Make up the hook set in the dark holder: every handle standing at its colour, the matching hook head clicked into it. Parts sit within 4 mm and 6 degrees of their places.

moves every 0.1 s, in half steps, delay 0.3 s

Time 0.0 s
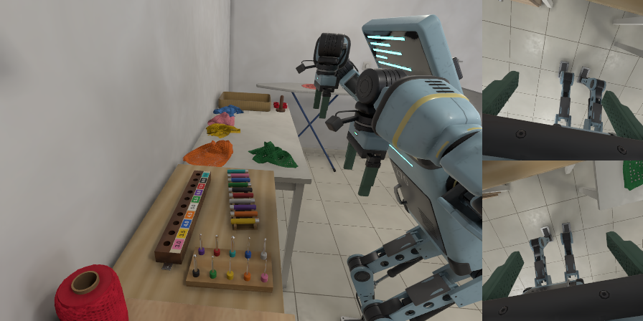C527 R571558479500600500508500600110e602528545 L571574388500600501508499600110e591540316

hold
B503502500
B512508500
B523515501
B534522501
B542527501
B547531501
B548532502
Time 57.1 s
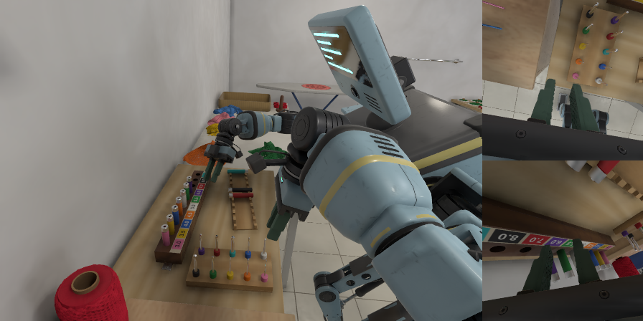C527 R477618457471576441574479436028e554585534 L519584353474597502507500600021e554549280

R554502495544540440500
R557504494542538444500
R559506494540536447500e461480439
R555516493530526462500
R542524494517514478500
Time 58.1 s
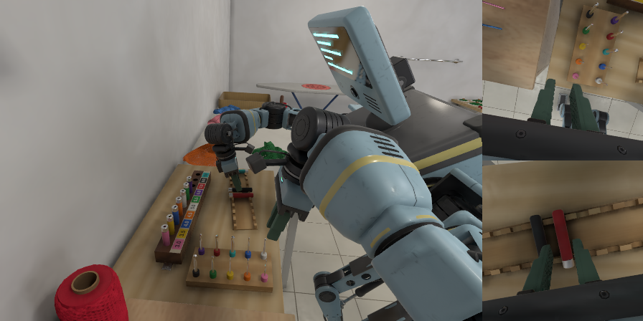C527 R503623454534594503509500400028e534572511 L519584353474596502507500600021e554549280

R494532501
R496540499
R500538500
R500528500
R500516500498500499473
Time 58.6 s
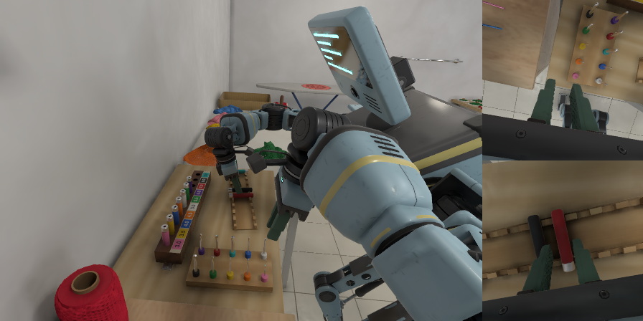C527 R503627455534594503509501400028e534574511 L519584353474596502507500600021e554549280

hold
R500502500
hold
R500496500
R497470501
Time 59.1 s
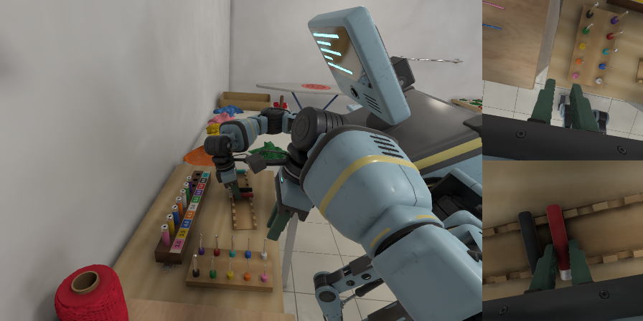C527 R503633455535594503509500400017e534577510 L519584353474596502507500600021e554549280

R493438500497498505500
R482418502486486522500
R469412504470474538500
R461426505461466548500
R455446504457462555500
R447462504454460559500
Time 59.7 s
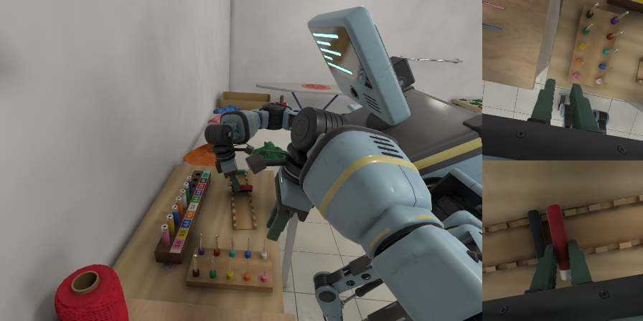C527 R501622455528596500513496401017e535572513 L519584353474596502507500600021e554549280

R443472503453460557500e556530563
R439480505453460557500
R439488505455460557500
R439496505457462555500
R439500505458462554500
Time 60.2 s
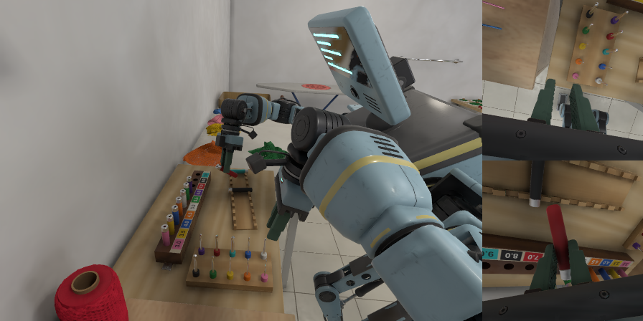C527 R488607456484591462555476420017e548574530 L519584353474596502507500600021e554549280

R433502507458464554500e505600477
R429504506460468550500e484618444
R437518509470476538500e475590436
R451528506486486522500e472546448
R473518501495494508500
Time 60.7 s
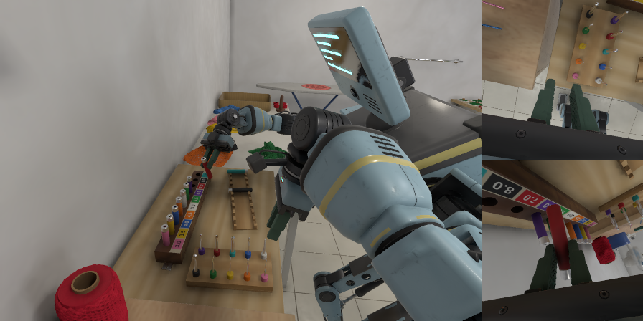C527 R471605457467553422589488455017e556593534 L519584353474596502507500600021e554549280

R491508499
hold
hold
R499508497503500499500
R501516496
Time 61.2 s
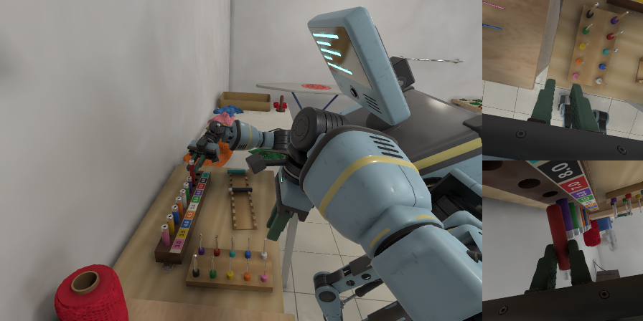C527 R460609459469534411595500467017e550605523 L519584353474596502507500600021e554549280

R499518497502500501500
R500518500
R500522500
R500526500
R500528500
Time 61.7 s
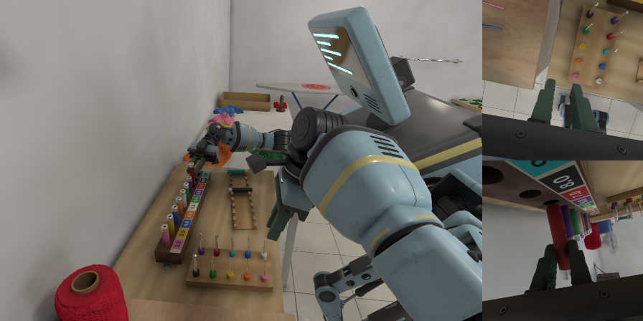C527 R460612458469535412595500467017e551606522 L519584353474596502507500600021e554549280

R500526500
R500520500
R500512500
R501506498
hold
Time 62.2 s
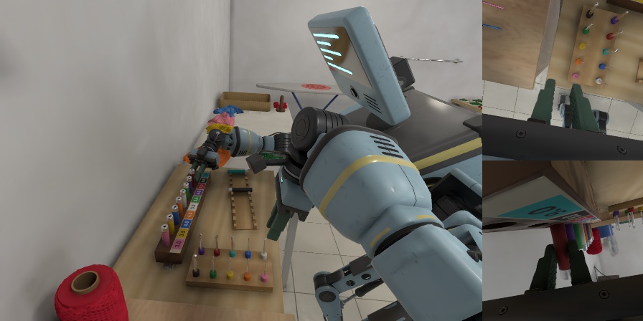C527 R460619459469535412595501467017e551609521 L519584353474596502507500600021e554549280

hold
R500504500501500498511
hold
hold
hold
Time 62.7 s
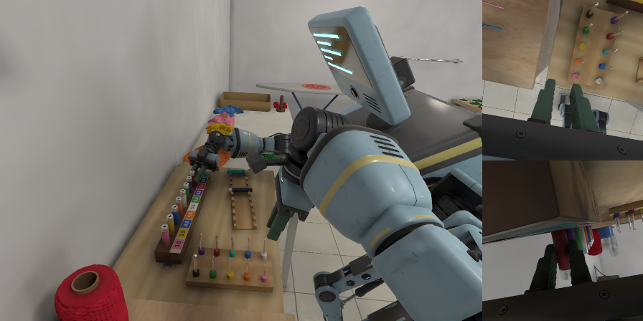C527 R460620459469535412594501467017e552610521 L519584353474596502507500600021e554549280

R507496512
R519488536
R536486547509508489500
R553490535523522469500
R561492516534530455500
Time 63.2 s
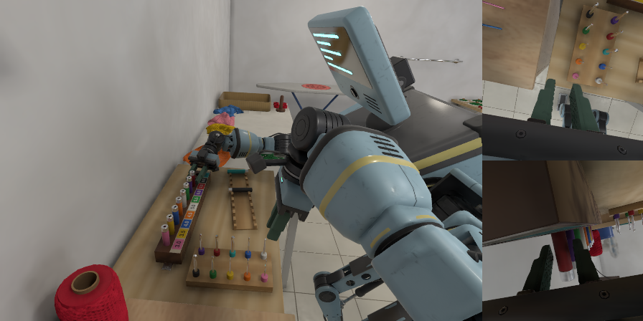C527 R460620459469536412594500467028e552610522 L519584353474596502507500600021e554549280

R554498505537534450500
R546502499540536447500
R545502496542538444500
R547500495543538445500
R547502495545540443500
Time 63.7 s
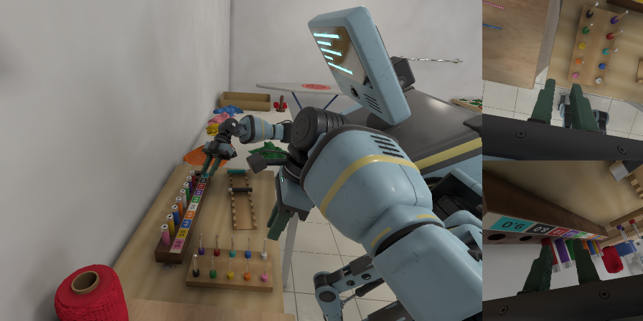C527 R473618467467563430583484447028e560598535 L519584353474596502507500600021e554549280

R548502496543540442500
R549502494543540442500
R550502492543538445500
R556504491542536446500e453454445
R555510493536532452500e467444459
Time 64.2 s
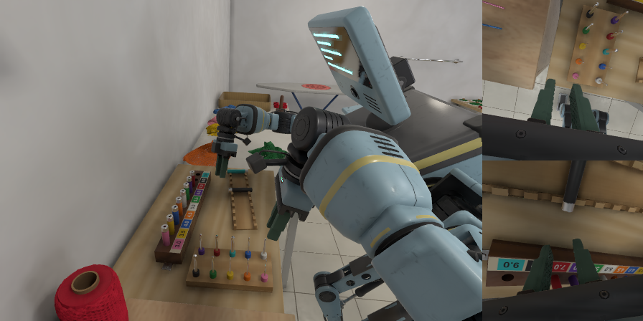C527 R486619466492596472546478414028e548585529 L519584353474596502507500600021e554549280

R547518495525522469500e484464477
R537524495513512484500e494486491
R518516498e500496500
hold
R500500500498500499500
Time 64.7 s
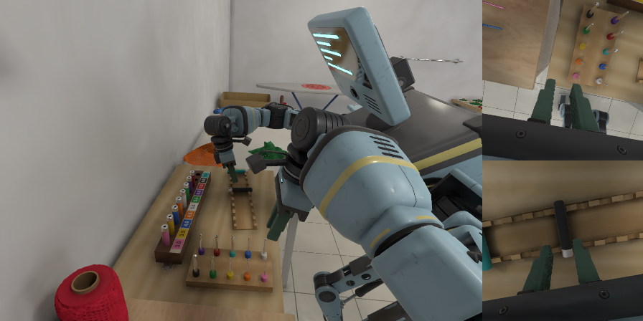C527 R500621464531595502511499401028e537574516 L519584353474596502507500600021e554549280

hold
hold
R498516499e500496500
R498534499e500494500
R500540500e500502500
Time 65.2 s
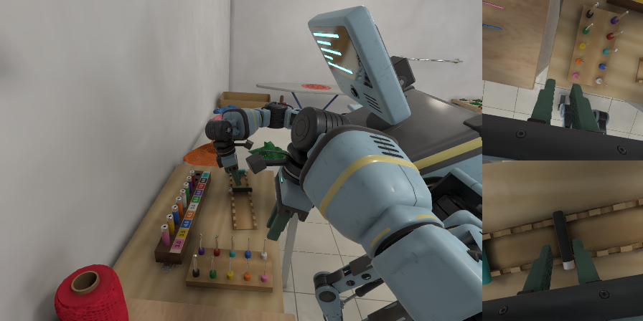C527 R503623464534594503509500400028e538574517 L519584353474596502507500600021e554549280

R500538500
R500528500
R500518500502500501473
hold
R501502498500500500500
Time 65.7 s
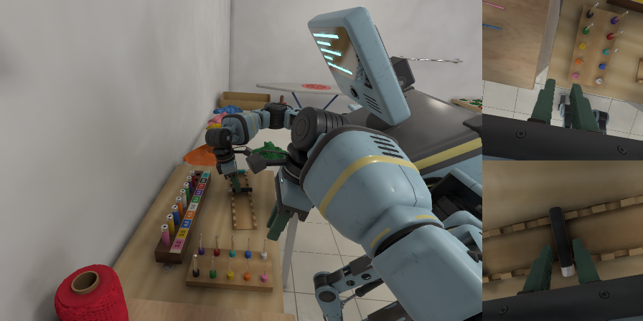C527 R503631464534594503509500400028e537574516 L519584353474596502507500600021e554549280

hold
R500494500
R497468501
R494440501498498503500
R482418502484486521500
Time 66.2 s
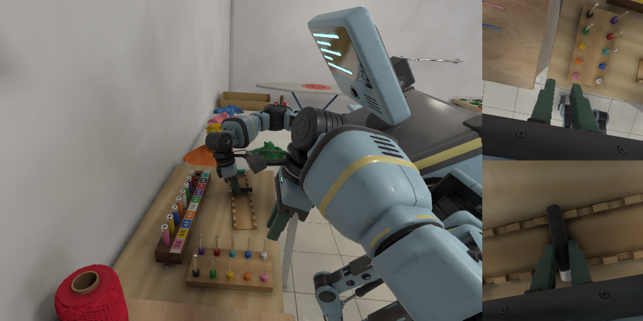C527 R503633463534594503509500400017e537575516 L519584353474596502507500600021e554549280

R471412505470472538500
R463426505460466550500
R456446505455462554500
R451462506454460556500
R443470506454460559500
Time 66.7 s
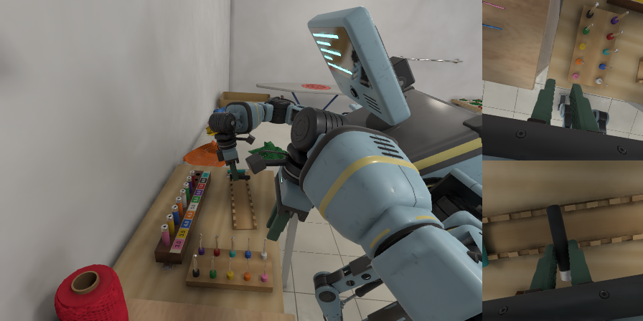C527 R499617464519598495520491402017e541569522 L519584353474596502507500600021e554549280

R441480506454460559500e552540544
R440488508455460557500e545542534
R441496506458462554500
R442500508459464552500
R438500510459466552500e499582483
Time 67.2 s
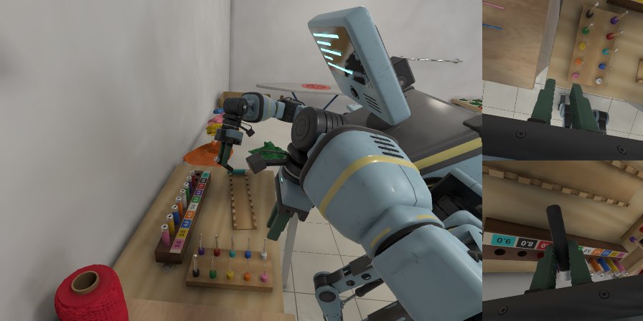C527 R485606465478585453564476427017e556575537 L519584353474596502507500600021e554549280

R431506510460468550500e477608451
R437518509469474540500e464592438
R451528506483486522500
R470520502493494510500
R490508501
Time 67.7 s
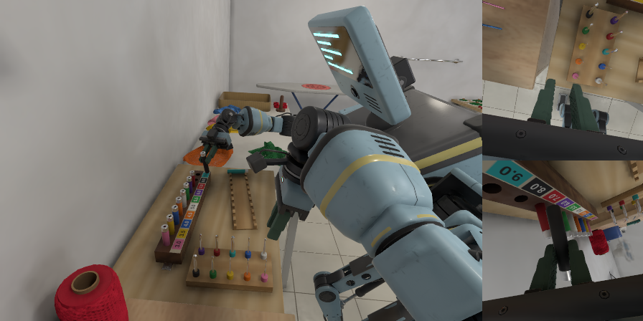C527 R468605468467544417592493460017e558595535 L519584353474596502507500600021e554549280

hold
R500500500
hold
R499506497
R499514497
